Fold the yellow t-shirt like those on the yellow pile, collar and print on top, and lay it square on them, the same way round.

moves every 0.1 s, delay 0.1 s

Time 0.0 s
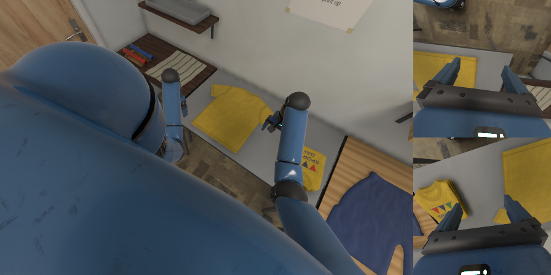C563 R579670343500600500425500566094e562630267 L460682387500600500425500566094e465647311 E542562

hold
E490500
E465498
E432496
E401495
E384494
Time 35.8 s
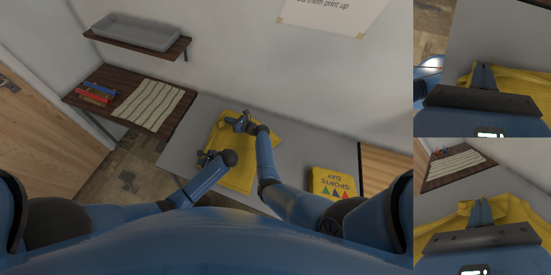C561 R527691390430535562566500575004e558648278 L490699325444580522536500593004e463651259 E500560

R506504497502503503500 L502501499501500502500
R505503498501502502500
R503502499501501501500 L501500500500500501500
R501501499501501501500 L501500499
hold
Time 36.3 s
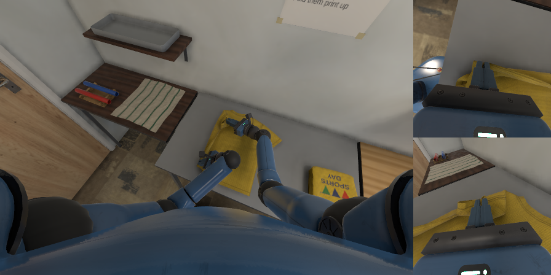C561 R529693389431531565569500573004e559649276 L491699324442579523537500593004e464651260 E500560

hold
R500499500
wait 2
R501500500
R503500499501501501500 L502500499
R505501498502502502500 L503500498
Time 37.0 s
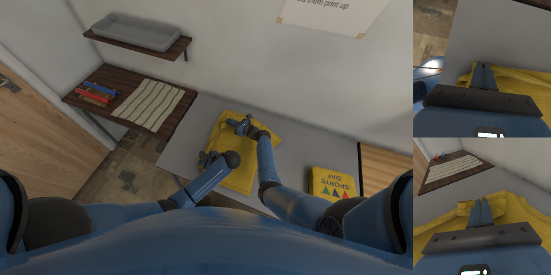C561 R530693389431530566569500572004e559649276 L492699324442579523537500593004e464651260 E500560

R506502497502502502500 L504500498
R506501497502502502500 L504500497
R506501497502502502500 L504500497
R506502497502502502500 L504500498
R506502497502502502500 L505500498
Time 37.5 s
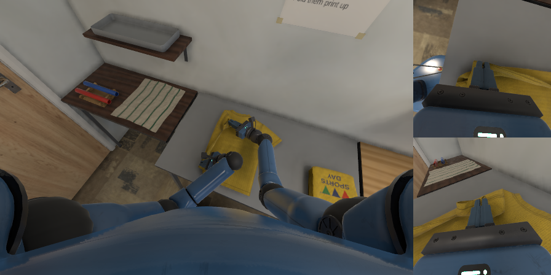C561 R533694388432524569571500570004e559649274 L494700323442579523537500593004e465651260 E500560

R507502497502502502500 L505500497
R507502497502503502500 L504500497
R506502497503503502500 L504500498
R506502497503502502500 L504500498
R505501498 L503500498
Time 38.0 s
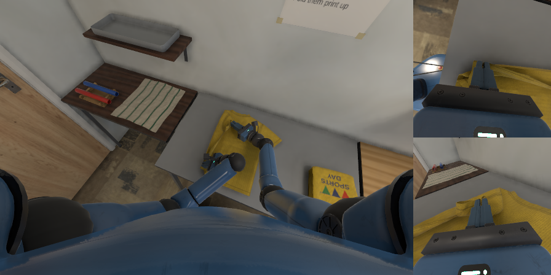C561 R537695386434518573574500567004e560650273 L496700322442579523537500593004e466651260 E500560

R503500499501501501500 L502500498
L501500499
hold
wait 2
R501500500500500500510 L500500499500499500503
R502500500500500500511 L500500498500499500511
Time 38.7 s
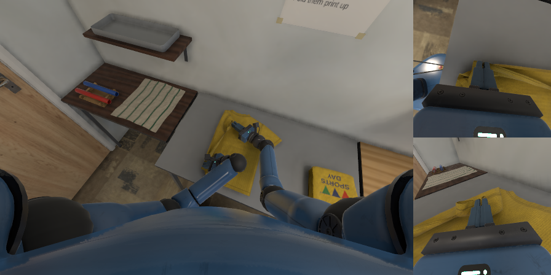C561 R538696386435517574575500566004e560650273 L497700321442579523536500593004e467650260 E500560

R502500499 L500500497
R502500498500500500516 L499500495500500500517
R503500498 L499500495
R503500499500500500510 L499500496500501500510
R502500499 L500500496
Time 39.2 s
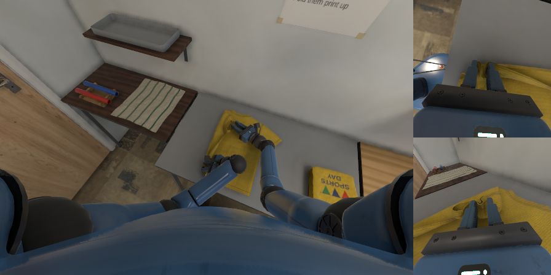C561 R539696385434517574575500567035e561650272 L497700319442579523536500593034e466651259 E500560

R502500499500500500505 L500500496500500499505
R502500499 L499499497
R501500499 L499500497
L500500498
hold
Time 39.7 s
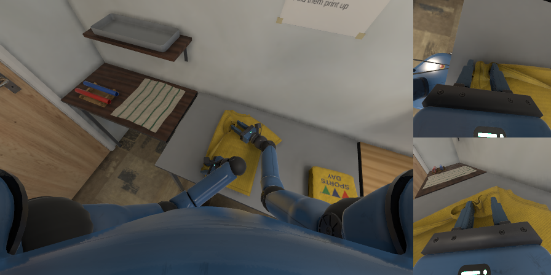C561 R540696385434517574575500567040e561650272 L496700318443579523536500593039e465651258 E500560

hold
R502500498499500499500 L501500500
R503500496499500499503 L502500499499500498503
R505499494499500499500 L504499498498500497500
R507499492498501498504 L504499498498500496504
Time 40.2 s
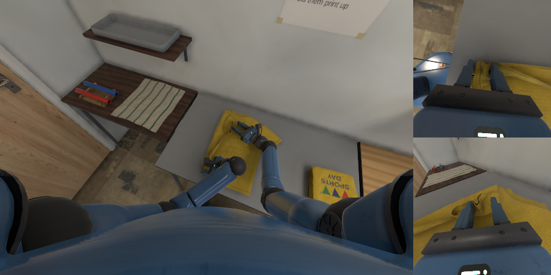C561 R541696383435519573575500567043e561651270 L497700317445581521536500593039e465651258 E500560

R508499490497501498500 L506498498498500495500
R509497489497500498500 L507498498498500494500
R510497489498500498500 L507498499498500494500
R510496490498500497503 L507498499497500494504
R510496490496500496500 L507497499497500494500
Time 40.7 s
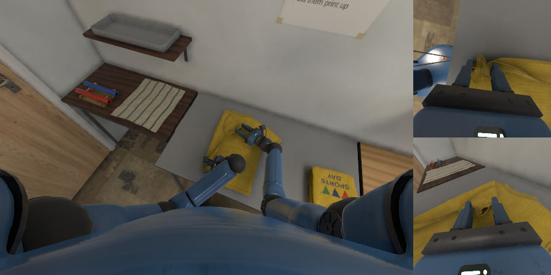C561 R547695377436526573575500566047e560652263 L501699316454587518536500593047e464651258 E500560

R511496491494500496500 L507497499498500494500
R510496490493500495500 L508497499497500494500
R511495491492501493500 L508496500497500493500
R512493491491502492500 L508496501497500492500
R511492491491501492500 L508496501497500492500
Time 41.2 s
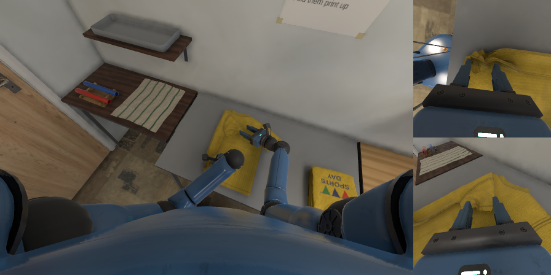C561 R553692372442543569576500565047e559653258 L505697316466593513536500593047e463651259 E500560

R511491491491501492500 L509495502497500493500
R512490491490501493500 L509495503497500493500
R512489491490501493500 L509495504497500492500
R512488492491501492500 L508495504497500492500
R510488493492501493500 L507495503497500494500
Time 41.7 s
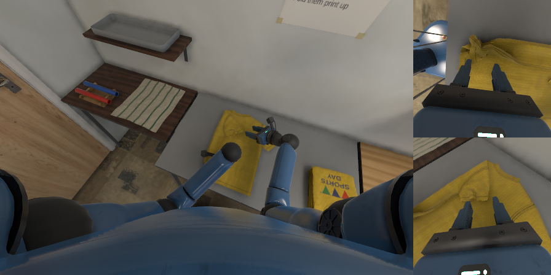C561 R560686367451563560578500563047e559653258 L510694318480598508536500593047e464651261 E500560

R508490494493501495500 L507495503498500495500
R506492495495501496500 L505496503499500496500
R505494497497500497500 L504497502499500497500
hold
hold
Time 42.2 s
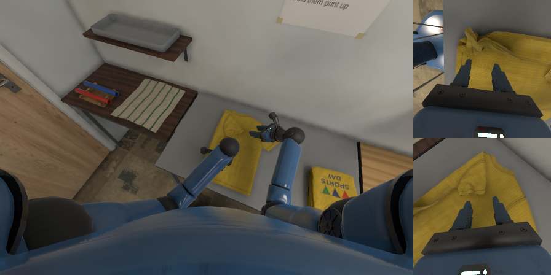C561 R563682365456571555578500562047e559653259 L513693319486599505537500593047e464651262 E500560

hold
hold
L498500500500498499500
L497500499500495499500
L496499499500491499500
L494499498500489499500
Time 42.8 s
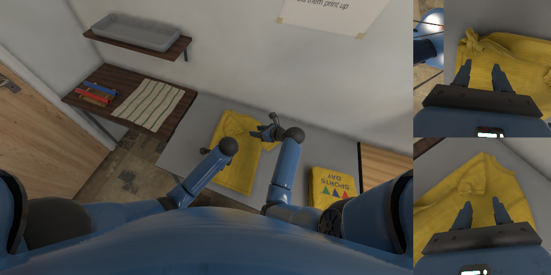C561 R563682365456571555578500562047e559653259 L512693319487599504531500595047e463651262 E500560

L492500498501486498500
L491499498501484498500
L491499498500483498500
L492499498500483498497
L491499497500483498500
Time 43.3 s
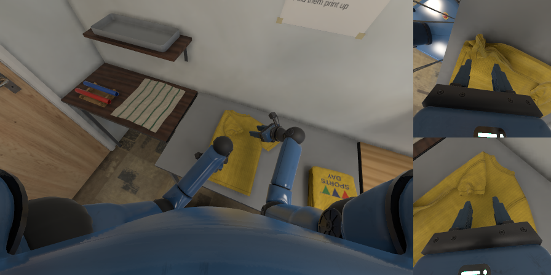C561 R563682365456571555578500562047e559653259 L508692318490599502503499600047e460652260 E500560

L491499497501483498500
L491499498501484498500
L491499498500484498500
L491499498500483498500
L492500498501483498500
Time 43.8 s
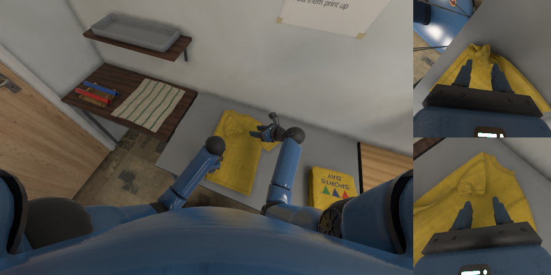C561 R563682365456571555578500562047e559653259 L503692317494600500471498596044e456653257 E500560

L492500499501483498500
L491499498500483498500
L491499498500484498500
L491499498501484498500
L492499498501485498500
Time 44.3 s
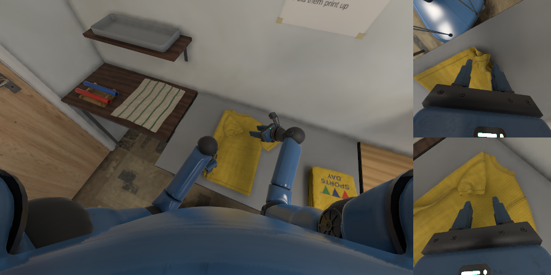C561 R563682365456571555578500562047e559653259 L498692316498600500442499581044e453654254 E500560

L494499499500488499500
L496500499500491499500
L497500499500494499500
hold
L500499500500499500500
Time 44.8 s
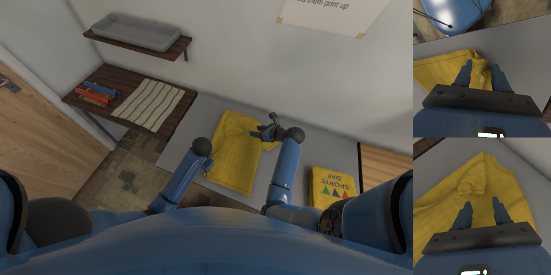C561 R563682365456571555578500562047e559653259 L495692315500600500428500569044e451654252 E500560

L500499500
hold
L500500500
L500502500
L500504500500501500497
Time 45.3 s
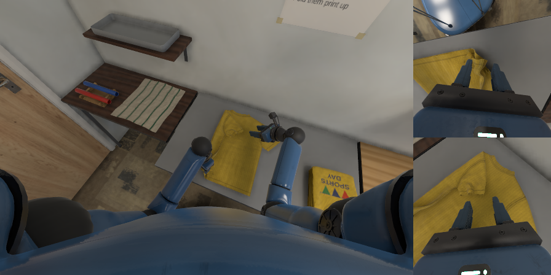C561 R563682365456571555578500562047e559653259 L495692315500600500427500569044e451654252 E500560

L500506500500502500500
L500508500500502500500
L500509500500502500500
L501509501500502500500
L501509501500502500500
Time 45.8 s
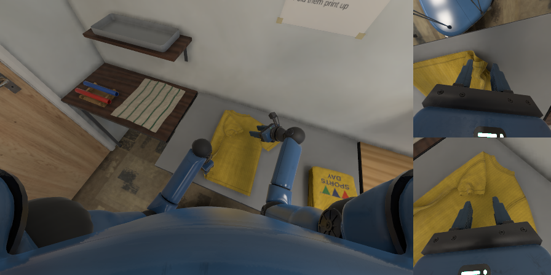C561 R563682365456571555578500562047e559653259 L495696316500600500430500571041e451654251 E500560

L500509500500502500497
L500509500
L500508500500502500500
L500507500
L500505500
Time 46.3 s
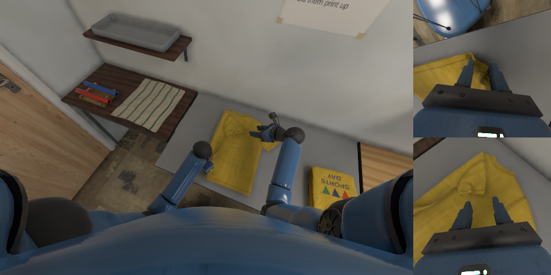C561 R563682365456571555578500562047e559653259 L495701316500600500432500574038e450654251 E500560

hold
hold
L500500500500500500488
hold
hold
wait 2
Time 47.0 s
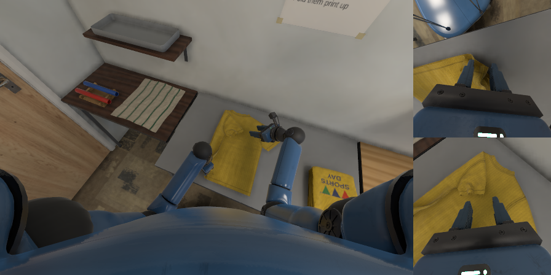C561 R563682365456571555578500562047e559653259 L495702316500600500432500574026e450654251 E500560

hold
L500499500501500500490
hold
L500500499500500500497
hold
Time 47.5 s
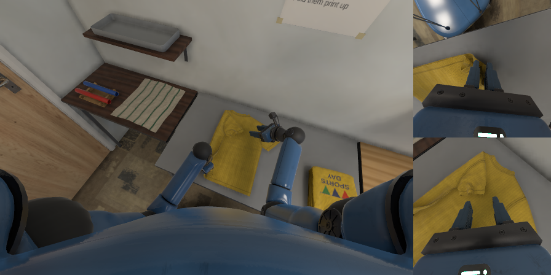C561 R563682365456571555578500562047e559653259 L495702316500600500432500574013e450654251 E500560

L500500500500500500493
L500500500500500500493
hold
L500500500500500500495
hold
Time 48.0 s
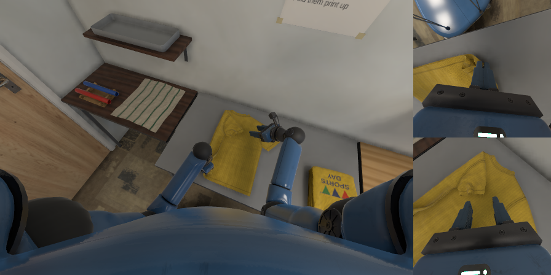C561 R563682365456571555578500562047e559653259 L495702316500600500432500574002e450654251 E500560

hold
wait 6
L498497500499500499500
L496495500499499498500
L494493500499497497500
L492491500498496496500
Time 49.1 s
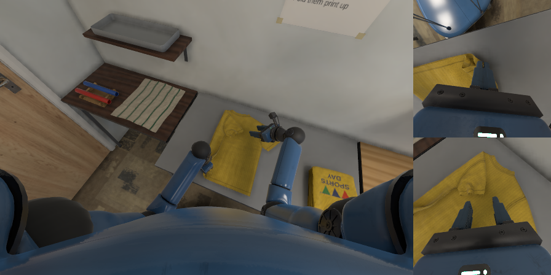C561 R563682365456571555578500562047e559653259 L494700316502600499431502573002e449654250 E500560

L491490500497495495500
L490489500497495494500
L490491501497495494500
L490494501497495494500
L490497502496496494500
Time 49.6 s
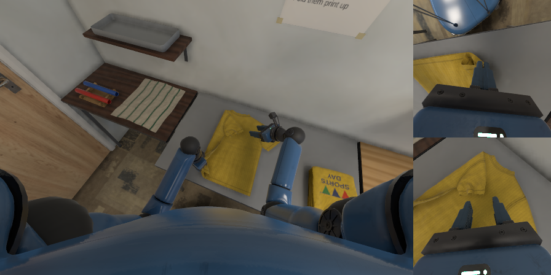C561 R563682365456571555578500562047e559653259 L489695316513599495426513566002e448654248 E500560

L491498502496497493500
L491499502496497493500
L491500502497498493500
L491501502496498493500
L492502502496498493500
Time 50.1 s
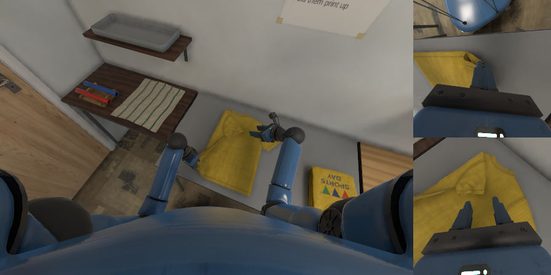C561 R563682365456571555578500562047e559653259 L484695317527596489425528560002e447654248 E500560

L492503503496498492500
L492503503496498492500
L493504503497499493500
L494504503498499495500
L496504502498499496500
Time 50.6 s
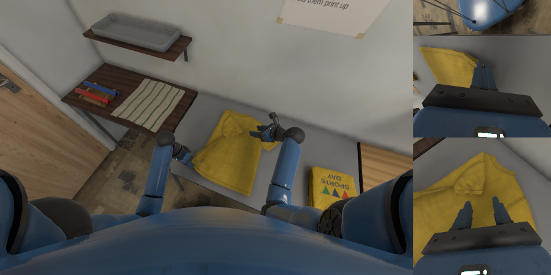C561 R563682365456571555578500562047e559653259 L480697319540590484428542556002e447654250 E500560

L497503501498499497500
hold
hold
hold
hold
L501500500501500501500
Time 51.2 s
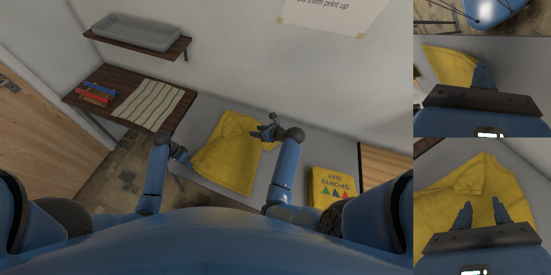C561 R563682365456571555578500562047e559653259 L479698319543588482429546554002e447654250 E500560

L502499499501499502500
L503499498501499504500
L504499498502498506500
L505499497503498507500
L506499496503498508500
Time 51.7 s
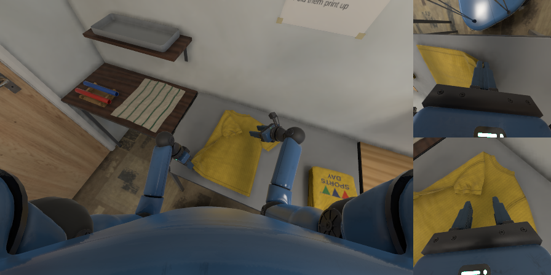C561 R563682365456571555578500562047e559653259 L480697319537592486425538554002e447654248 E500560

L506499496503497509500
L506499496503497509500
L507500496503497509500
L507500496503497510500
L507500496503498510500
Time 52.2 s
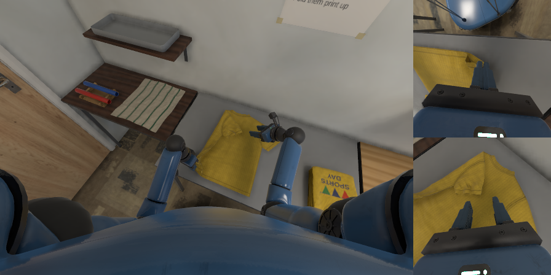C561 R563682365456571555578500562047e559653259 L484697316521598493417521551002e447654246 E500560

L508500496503498510500
L508500496504497510500
L507500495504497509500
L507501495504497509500
L507503495504497509500
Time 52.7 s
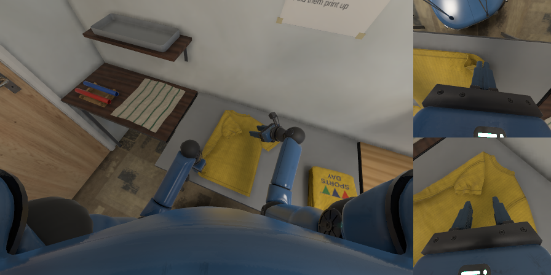C561 R563682365456571555578500562047e559653259 L488697314502600500412502548002e447654246 E500560

L508503496504497509500
L508503496504497509500
L509504495504498510500
L509505494504498509500
L510505494504497509500
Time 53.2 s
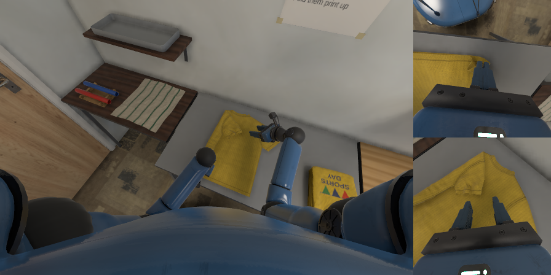C561 R563682365456571555578500562047e559653259 L493700311482598508411480542002e450654248 E500560

L510505495504496508500
L510505495503496506500
L509505496503497505500
L507504497502498504500
L505503497501499503500
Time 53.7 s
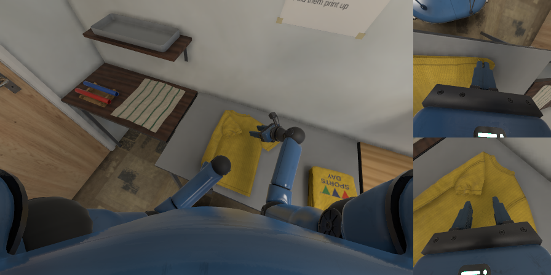C561 R563682365456571555578500562047e559653259 L498702309470595513412468535002e454654251 E500560

hold
hold
hold
hold
L502500499500499499518
L504500498499499498526
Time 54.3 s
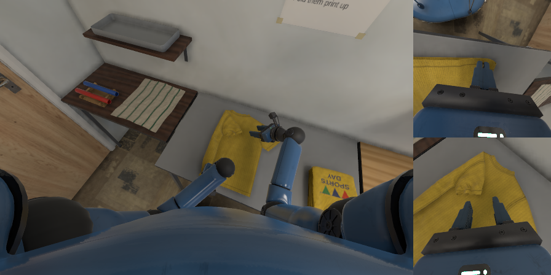C561 R563682365456571555578500562047e559653259 L499703308469594513412466534002e455654252 E500560

L505499498499500497500
L505499498499500497500
L505500497498500496500
L507501497498500495500
L509501497498500495500
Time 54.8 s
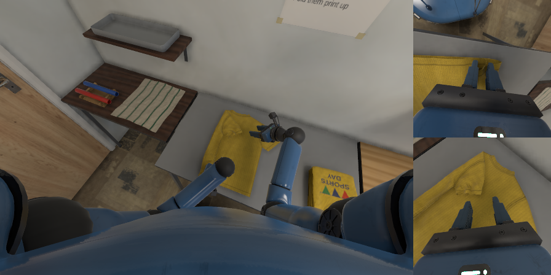C561 R563682365456571555578500562047e559653259 L502703307475596510410473535028e454654251 E500560

L510500497498500494500
L511499497498500494500
L512498497497500494503
L512496497497498493500
L511493499498496493509
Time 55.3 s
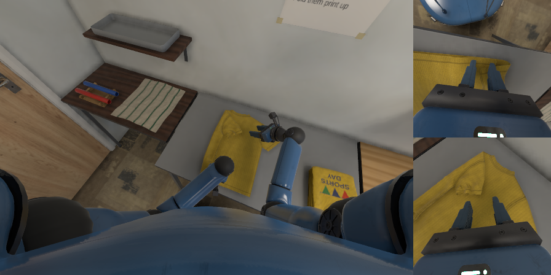C561 R563682365456571555578500562047e559653259 L508703306486599506408485535028e455653252 E500560

L510490503498494494500
L510486507498492494512
L509484511498489493500
L508484514498487494500
L507487515499488496500
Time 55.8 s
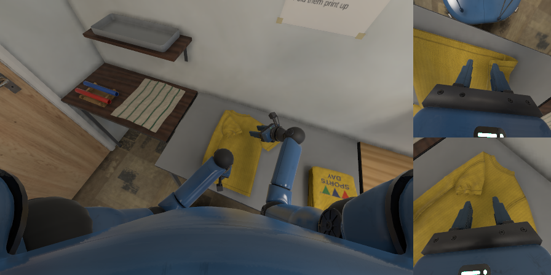C561 R563682365456571555578500562047e559653259 L513696309498600501402498520041e458653256 E500560

L505491512500491499500
L503495507500495500500
hold
hold
hold
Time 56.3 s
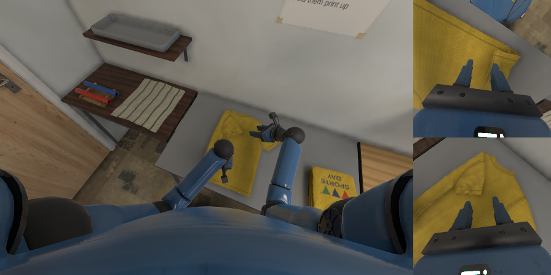C561 R563682365456571555578500562047e559653259 L515693314500600500400500509041e460652259 E500560

B501500497
B503501489
B505503478
B508505467
B510507456
B513508447
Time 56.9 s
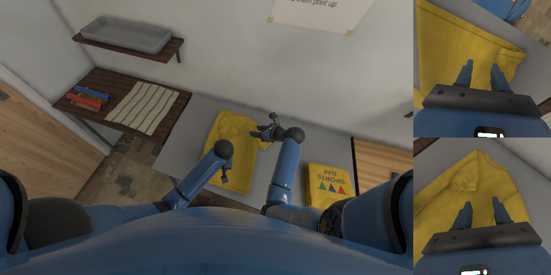C561 R563682365456571556578500562047e559653259 L515692314500600500400500509041e460652260 E500560

B514509439
B516509432
B517510428
B518510425
B518510424
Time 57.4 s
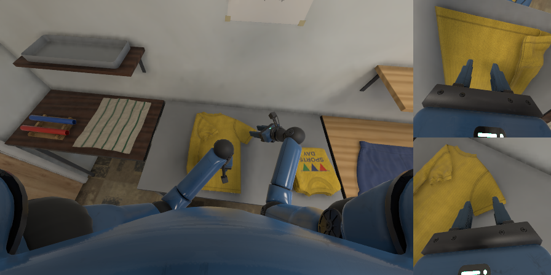C561 R563682365456571555578500562047e560653258 L515693314500600500400500509041e460652261 E500560

B518510424
B517510427
B516510431
B515509438
B513507445
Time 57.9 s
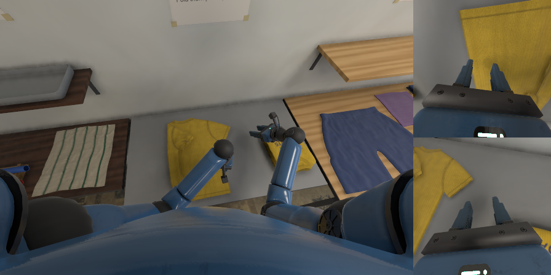C561 R563682365456571555578500562047e560653259 L515693313500600500400500509041e460652260 E500560

B511506454
B508505464
B506504475
B503502486
hold
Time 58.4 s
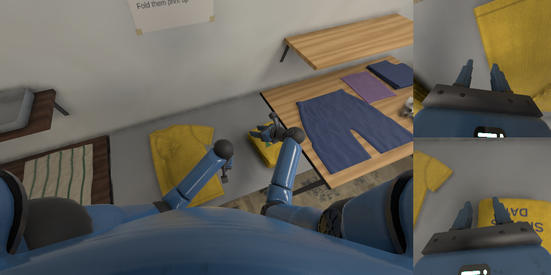C561 R563683365456571555578500562047e559653259 L515693313500600500400500509041e460652259 E500560

hold
hold
hold
hold
R499500498500498499500 L500500502500499500500
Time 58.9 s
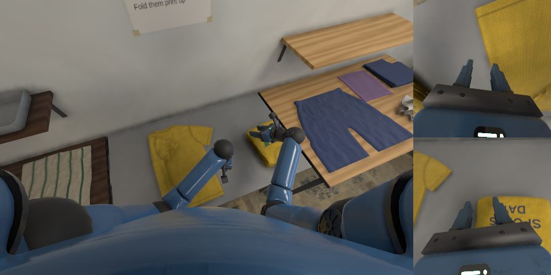C561 R563682365456571555578500562047e559653259 L515693314500600500400500509041e460652259 E500560

R499500496501496499500 L499500503500498500500
R498500493501495498500 L499499504500497500500
R498500492501494498500 L499499504500497500500
R497499491502493497500 L499500505500496500500
R496499489502491497500 L499500507500495500500
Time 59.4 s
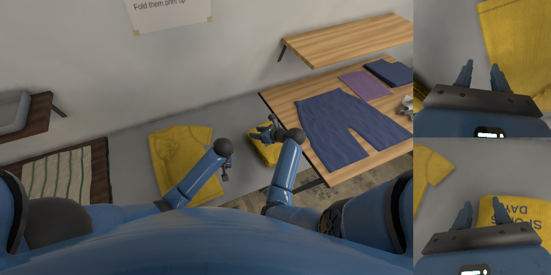C561 R562683362454571553572496569047e559653258 L515692315500600500400500505041e461652260 E500560

R495500487502489497500 L499500508500494500500
R495501486502488496500 L498500509500493500500
R495501484503487495500 L498500510500493500500
R494500483503486495497 L499499511500492500500
R493500481503485494500 L498499512500491500500
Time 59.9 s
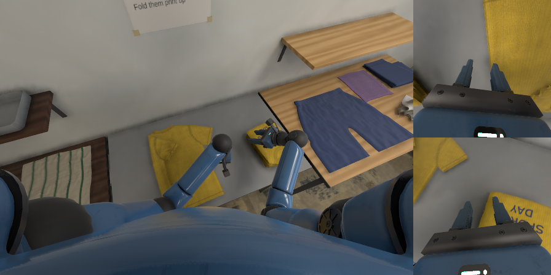C561 R559683354448573545555487583047e558654255 L514693321500600500400500492041e462651263 E500560

R493500480503484494500 L498500513500491500503
R493501480503483494500 L498500513500491500500
R492501481503483494500 L498500513500491500500
R492501481503483494500 L498500513501491500500
R492501481503483494500 L498499513501491500500
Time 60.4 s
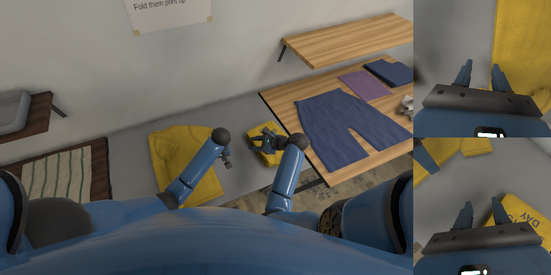C561 R555683343445576533525477594044e556654252 L513693328500600500403500474044e464650267 E500560

R491501481503483494500 L498499513500491500500
R491501481503483494500 L498500513500490500500
R491501481504483494497 L498500513500490500500
R491502482503484495500 L498500513500491500500
R491502482503484495500 L498499513500491500500
